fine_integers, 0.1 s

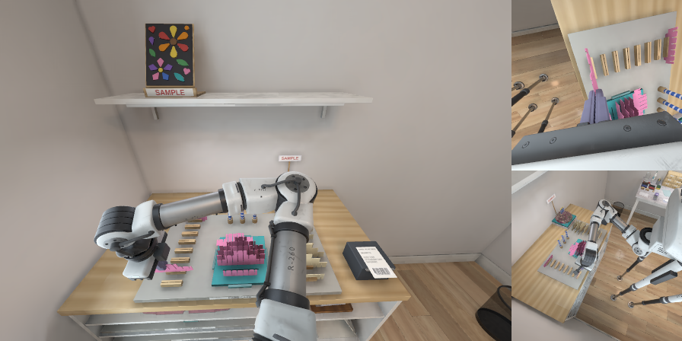R 564 254 178, 25 1 -97, 97 0 25, 0. Base. Camera 261 -3 654, 87 -3 -49, -4 -100 0
56437,25412,17797,20868,20885,2753,33,0,0,0

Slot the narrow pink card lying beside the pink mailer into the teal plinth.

57889,20428,18372,21566,21558,1397,6,15,15,1
